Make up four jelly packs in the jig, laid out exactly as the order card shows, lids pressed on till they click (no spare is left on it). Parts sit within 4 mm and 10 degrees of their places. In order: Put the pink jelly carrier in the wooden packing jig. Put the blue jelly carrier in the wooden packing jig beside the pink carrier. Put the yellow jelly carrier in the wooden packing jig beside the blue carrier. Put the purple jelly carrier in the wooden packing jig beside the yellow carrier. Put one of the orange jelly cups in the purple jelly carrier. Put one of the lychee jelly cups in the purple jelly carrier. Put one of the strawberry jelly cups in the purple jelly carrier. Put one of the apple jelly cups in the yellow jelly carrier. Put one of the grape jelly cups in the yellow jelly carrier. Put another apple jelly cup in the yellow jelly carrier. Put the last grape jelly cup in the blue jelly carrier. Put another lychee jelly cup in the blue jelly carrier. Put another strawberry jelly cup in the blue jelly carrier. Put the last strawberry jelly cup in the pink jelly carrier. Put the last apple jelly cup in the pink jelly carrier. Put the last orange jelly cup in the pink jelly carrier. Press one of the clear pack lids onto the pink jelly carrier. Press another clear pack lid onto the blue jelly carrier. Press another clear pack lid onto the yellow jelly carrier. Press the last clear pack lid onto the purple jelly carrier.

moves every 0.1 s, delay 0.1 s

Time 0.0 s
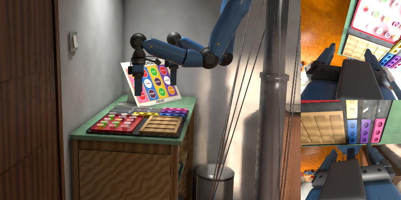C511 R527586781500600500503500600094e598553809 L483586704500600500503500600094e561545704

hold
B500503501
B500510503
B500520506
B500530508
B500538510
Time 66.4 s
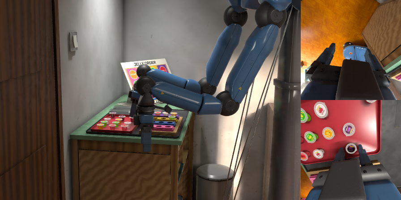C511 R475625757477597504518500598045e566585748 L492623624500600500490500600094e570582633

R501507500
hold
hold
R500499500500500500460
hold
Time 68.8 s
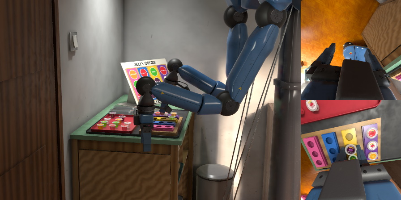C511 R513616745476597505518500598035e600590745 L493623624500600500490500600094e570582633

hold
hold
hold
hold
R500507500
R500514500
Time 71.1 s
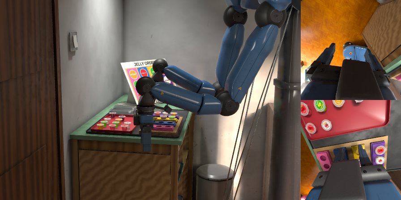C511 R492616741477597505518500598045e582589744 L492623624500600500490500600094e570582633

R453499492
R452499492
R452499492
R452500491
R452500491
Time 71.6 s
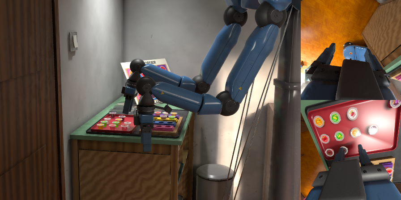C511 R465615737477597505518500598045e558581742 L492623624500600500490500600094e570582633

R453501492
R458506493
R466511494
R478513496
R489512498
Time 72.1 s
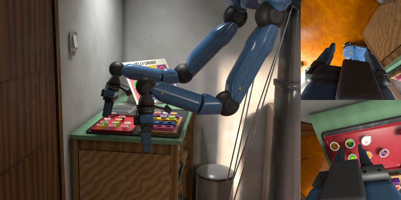C511 R442619733477597505518500598045e537567739 L492623624500600500490500600094e570582633

R497507500
R500502500
hold
hold
hold
R500506501
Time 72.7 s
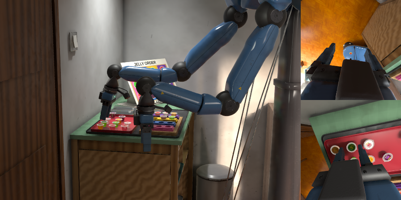C511 R441622733476597504518500598045e534565739 L492623624500600500490500600094e570582633

R500512502500499500495
R500513502
R500511501
R500506500
hold
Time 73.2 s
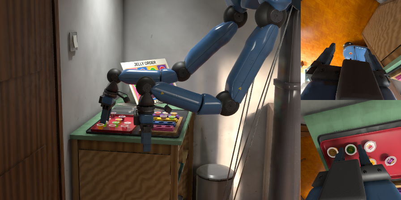C511 R441627733476597504517500599040e534564739 L492623624500600500490500600094e570582633

hold
R501500500500500500460
hold
R500500500
hold
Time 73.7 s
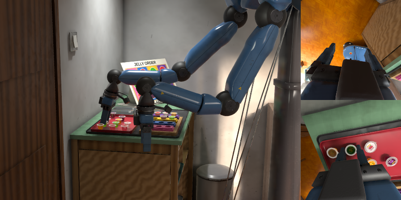C511 R441627733476597504517500599035e534565739 L492623624500600500490500600094e570582633

hold
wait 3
R500485500
R503471500
R516470503
R532477507
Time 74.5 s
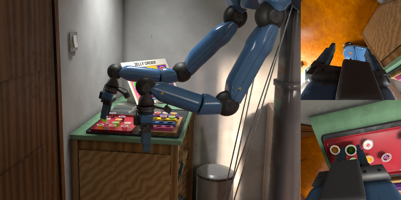C511 R442619733476597504517500599035e535565739 L492623624500600500490500600094e570582633

R543487510
R547495511
R548499512
R549501512
R549502511
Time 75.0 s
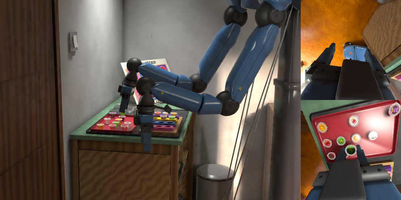C511 R466614739476597504517500599035e554579742 L492623624500600500490500600094e570582633

R549501511
R549500511
R548501511500501499500
R544502511
R538504509
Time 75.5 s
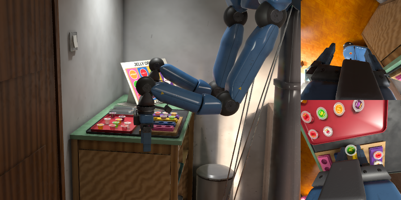C511 R492614745476597504518500598035e578588744 L492623624500600500490500600094e570582633

R527505506
R516505504
R507503502
R502501501
hold
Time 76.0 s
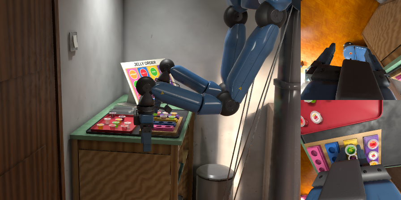C511 R503616747476597504518500598035e591590745 L492623624500600500490500600094e570582633

hold
hold
R501507499
R501514499
R500515500
R500512500500500501510
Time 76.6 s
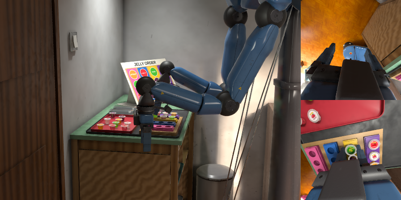C511 R503620747477597504518500598035e592590745 L492623624500600500490500600094e570582633

R500507500
hold
hold
hold
hold
R500491500
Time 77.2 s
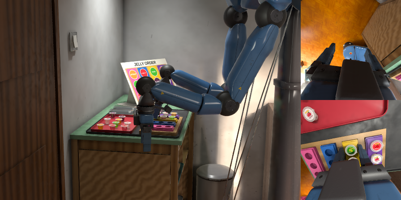C511 R503623747476597504518500598045e594590745 L492623624500600500490500600094e570582633

R497483501
R481482506
R463485511
R454491514
R450497516
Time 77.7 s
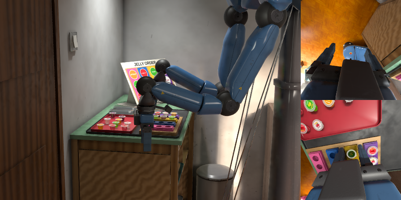C511 R495616749476597504518500598045e583589745 L493623624500600500490500600094e570582633

R450499516
R451500516
R455505514
R462510512
R475513508
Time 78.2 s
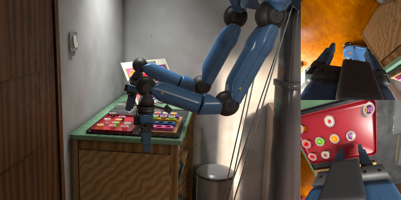C511 R468616758476597504518500598045e558581749 L492623624500600500490500600094e570582633

R488513504
R497508501
hold
hold
hold
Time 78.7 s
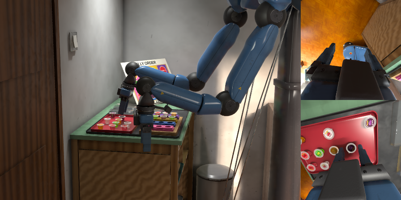C511 R461621761476597504518500598045e553579750 L492623624500600500490500600094e570582633

hold
R500507500
R500513500500500499494
R500514500
R500511500
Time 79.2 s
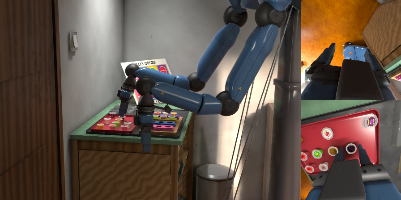C511 R461624761477597504518500598045e553579750 L492623624500600500490500600094e570582633

R501507500
hold
hold
R500499500500500501461
hold
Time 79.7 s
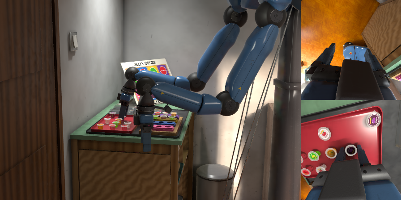C511 R461628761477597504518500598039e554579750 L492623624500600500490500600094e570582633

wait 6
R500499500
hold
hold
hold
R500485499
R502470498
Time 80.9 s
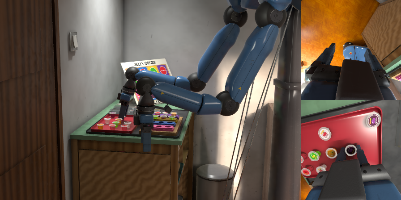C511 R461628761476597504518500598035e554579750 L492623624500600500490500600094e570582633

R515467491
R529473483
R539483477
R545493473500500499500
R547499472
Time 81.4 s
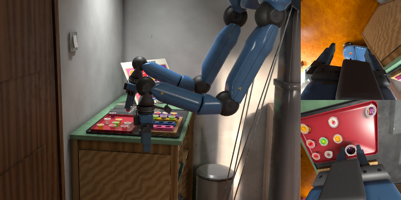C511 R472613754475597505518500598035e561583747 L492623624500600500490500600094e570582633

R547501472
R547502472
R547501472
R547501472
R547501472
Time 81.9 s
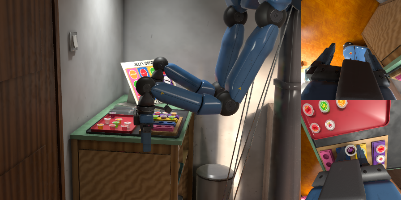C511 R497613738476597505518500598035e584589744 L492623624500600500490500600094e570582633

R544503473
R539506477
R528509484
R516510490
R507506496
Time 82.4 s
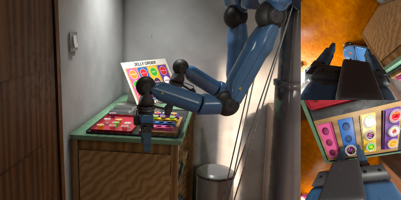C511 R519615725476597505518499598035e602590747 L492623624500600500490500600094e570582633

R502502499
hold
hold
hold
R501507500
R501513500
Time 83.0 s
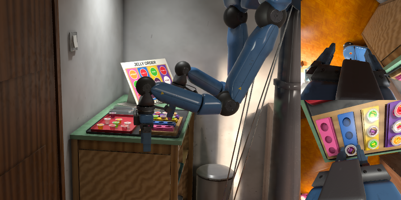C511 R520617724476597504518500598035e603590747 L492623624500600500490500600094e570582633

R501514500
R501512500500500500510
R501507500
R500502500
hold
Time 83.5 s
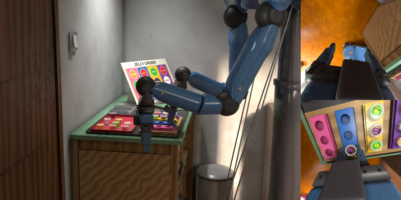C511 R521623724477597505518500598036e606590748 L492623624500600500490500600094e570582633

hold
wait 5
R500491500
R497483500
R481482501
R465486502
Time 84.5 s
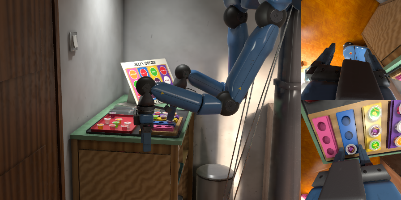C511 R520619724476597505518500598045e604590748 L492623624500600500490500600094e570582633

R455492503
R452497503
R452499503
R452499504
R452500504
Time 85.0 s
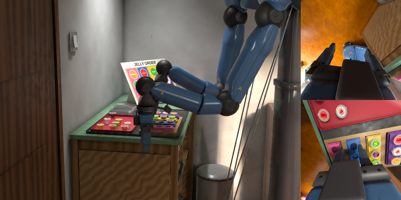C511 R496616726477597504518500598045e582589741 L492623624500600500490500600094e570582633

R453501503
R459506502
R466511502
R478513501
R490512501
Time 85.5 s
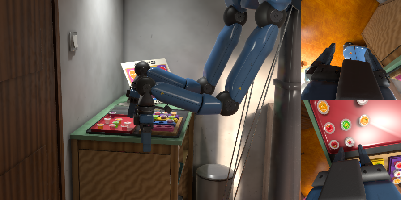C511 R472618728477597505518499598045e562583739 L492623624500600500490500600094e570582633

R498507500
hold
R501500500
hold
hold
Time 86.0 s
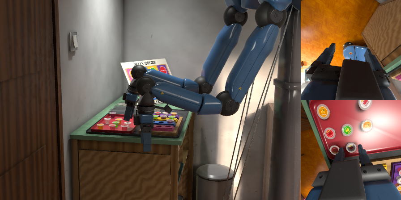C511 R470622728476597505518500598045e560582739 L492623624500600500490500600094e570582633

hold
R500506500
R500512500500500500494
R500513500
R501511500
R500506500
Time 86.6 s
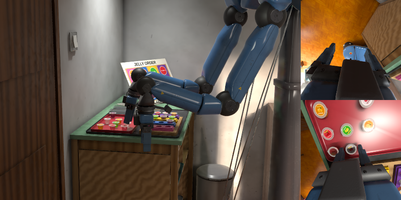C511 R470626728477597505518500598039e561583739 L492623624500600500490500600094e570582633

R500502500
hold
R501500500500500500461
hold
hold
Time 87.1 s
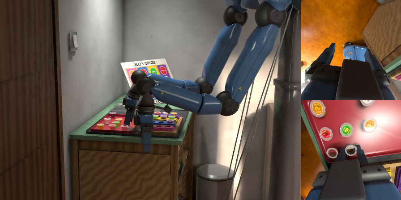C511 R470628728476597505518500598035e561583739 L492623624500600500490500600094e570582633

hold
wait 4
R500485500
R503471500
R516470500
R531477499
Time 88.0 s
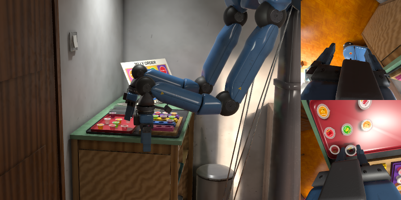C511 R471619728476597504518500598035e561583739 L492623624500600500490500600094e570582633

R541486498
R547495498500500500500
R549499498
R547500498
R543502498
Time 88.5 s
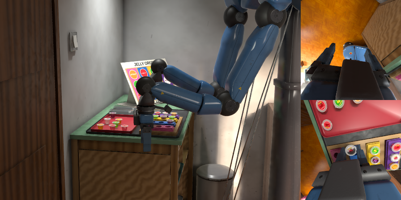C511 R495614727476597504518500598035e579588741 L492623624500600500490500600094e570582633

R537504498
R527505499
R516505500
R507503499
hold
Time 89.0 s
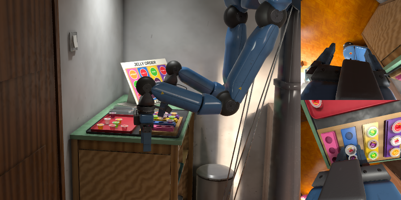C511 R510616726476597505518500598035e594590744 L492623624500600500490500600094e570582633

hold
hold
hold
R500507501
R500514501
R500514500
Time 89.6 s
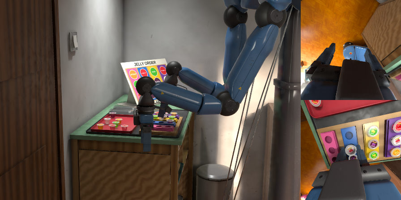C511 R510618726476597505518500598035e595590744 L492623624500600500490500600094e570582633

R500512500500500500510
R501507500
hold
hold
R500500500
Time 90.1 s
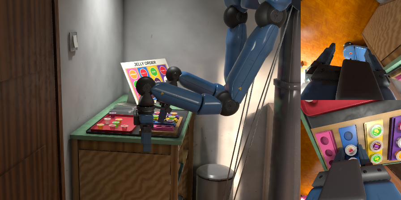C511 R510623726476597505518500598045e597590745 L492623624500600500490500600094e570582633

hold
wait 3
R500491500
R497483499
R480482496
R461485493
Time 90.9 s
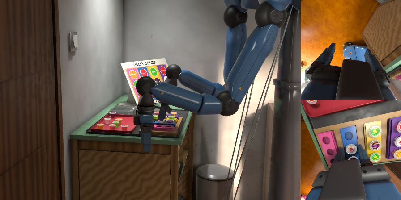C511 R510619726476597505518500598045e595590744 L492623624500600500490500600094e570582633

R450491491
R447497490
R447499490
R447499491
R447499491
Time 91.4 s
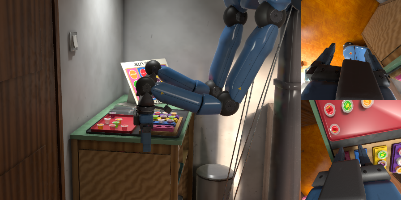C511 R483615721477597505518499598045e570586738 L492623624500600500490500600094e570582633

R448500491
R452505491
R458511492
R473514495
R487513498
